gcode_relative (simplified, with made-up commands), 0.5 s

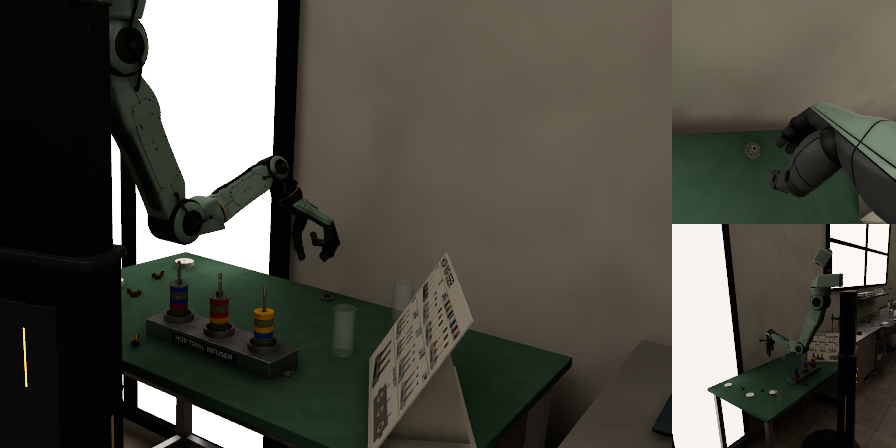R 647 -246 140, 0 0 -100, 50 -87 0, 40, tips 19 26 149, 31 86 150, 9 85 150, -13 48 80. Base. Camera -1137 -816 660, 94 27 -23, 29 -96 5

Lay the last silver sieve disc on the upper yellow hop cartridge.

G91 G1 X45.9 Y-22.7 Z-55.0 A0.1 B0.4 C-14.7 S40.5
